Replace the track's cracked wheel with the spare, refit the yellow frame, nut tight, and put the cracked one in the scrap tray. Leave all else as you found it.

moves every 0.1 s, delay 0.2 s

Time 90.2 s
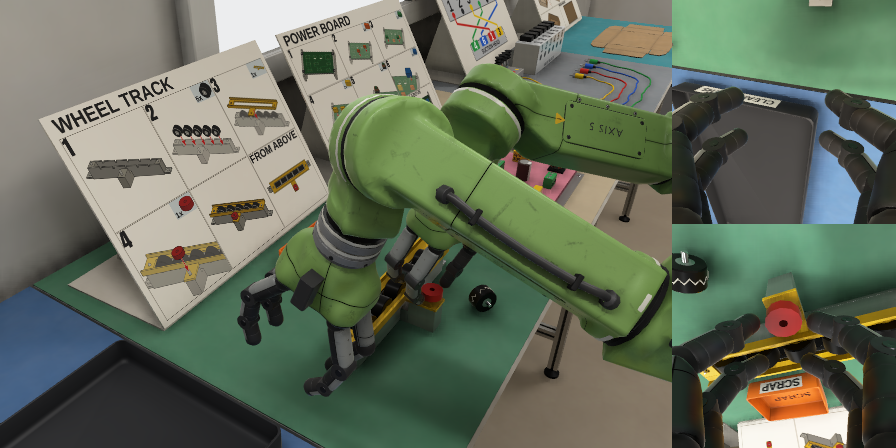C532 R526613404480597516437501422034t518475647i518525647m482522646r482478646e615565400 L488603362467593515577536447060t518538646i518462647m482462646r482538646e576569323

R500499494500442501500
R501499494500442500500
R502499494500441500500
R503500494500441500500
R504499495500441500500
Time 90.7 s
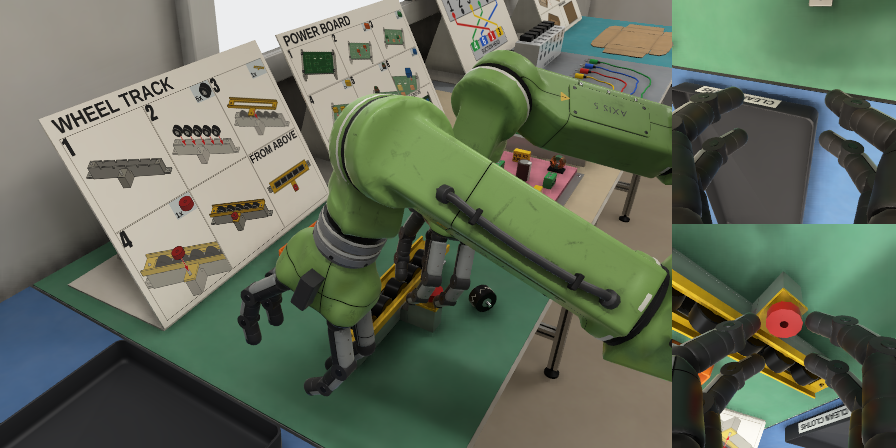C532 R526613400477597488548500412033t518475647i518524647m482524646r482476647e617564403 L488603362467593515577536447060t518538646i518462647m482462646r482538646e576569323

R506499496500441500500
R507499497500441500500
R508500498500441500500e475481504 Le499500499
R507499500500441500500
R507498501500441500500
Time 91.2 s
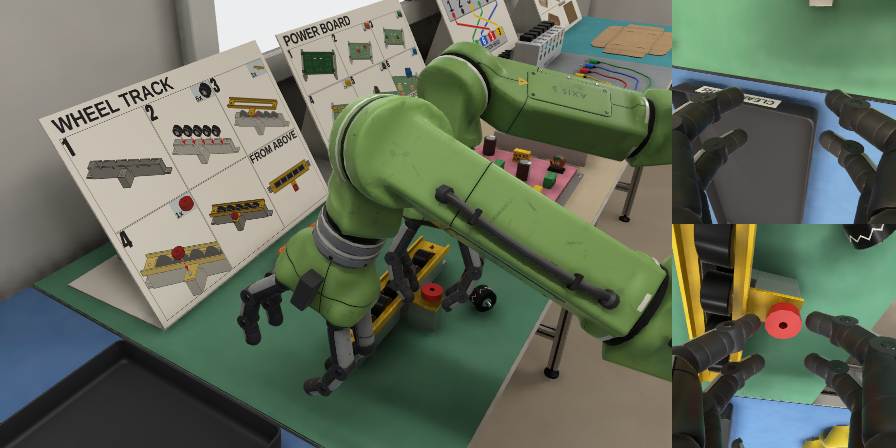C532 R529613398500597474600500500033t518475647i518524647m482524646r482476647e608558406 L488603362467593515577536447060t518538646i518462647m482462646r482538646e576569323

R507499502500441500500
R506499503500441500500
R505499504501440500500
R504498505501441500500
R504499506500441500500
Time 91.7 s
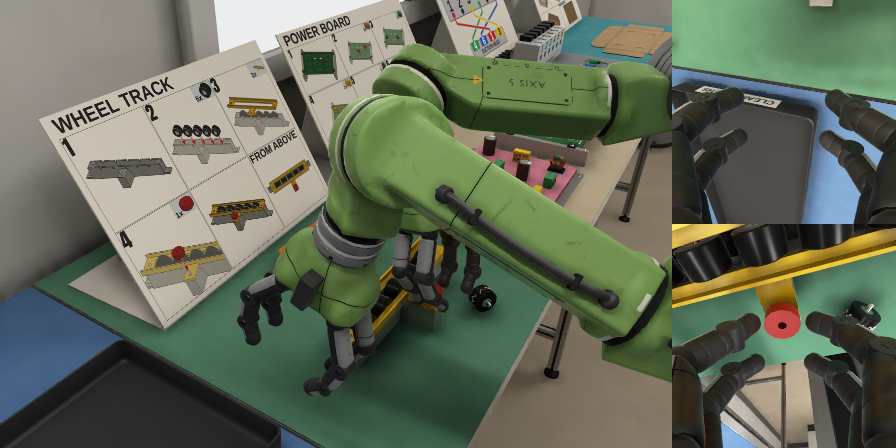C532 R533613399521597485557500582033t518475647i518524647m482524646r482476647e596547405 L488603362467593515577536447060t518538646i518462647m482462646r482538646e576569323

R502500506500441500500
R501502506500443500500
R500501505500455500500
R500501503500470500500
R500500502500485500500
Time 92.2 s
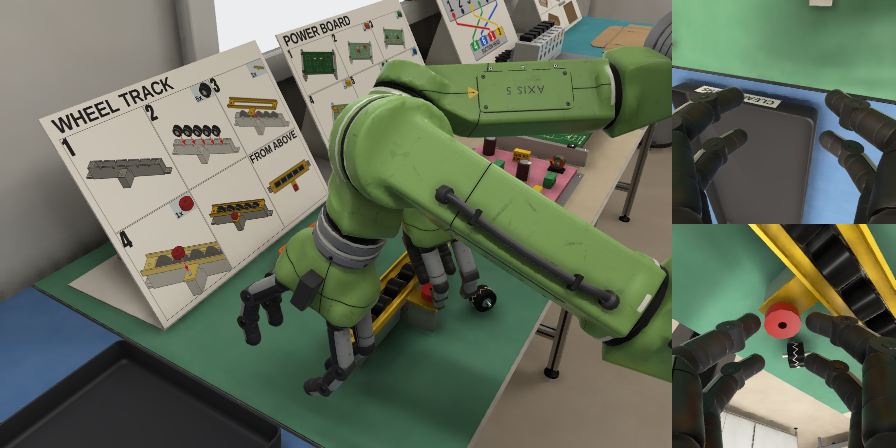C532 R533614403524596510462500593033t518475647i518524647m482524646r482476647e594541400 L488603362467593515577536447060t518538646i518462647m482462646r482538646e576569323

R501500501500495500500
R501499500
hold
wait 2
Rt500506500i500495500m500495501r500505500
R501499500500501500500m500491501
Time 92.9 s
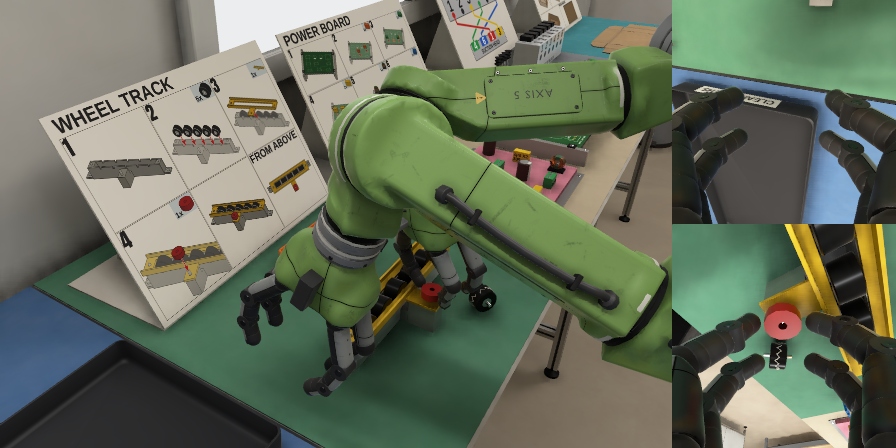C532 R533614403523597513450500587033t518475647i518524647m482524646r482476647e595541400 L488603362467593515577536447060t518538646i518462647m482462646r482538646e576569323

R501499500500502500500t500506500i500495500m500496500r500505500
R501499500500503500500t500501500i500495500m500494500r500505500
R502499500500508500500t500502499i500499499m500498499r500501499
R502499499500515500500t500507497i500492497m500492497r500507497
R502500496500532501500t500512496i500487495m500487495r500512495
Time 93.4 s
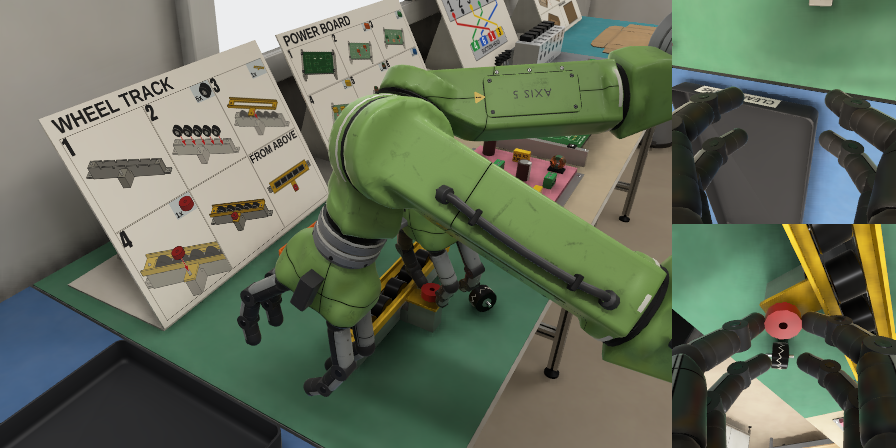C532 R533614403524596511458500591025t518479647i518520647m482516647r482482646e595541400 L488603362467593515577536447060t518538646i518462647m482462646r482538646e576569323

R502499495500549501500t500514495i500483494m500484494r500515495
R501499494500558500500r500511496
R500499494500560500500
R498499495500560500500m500495498
R497499495500559500500i500484494
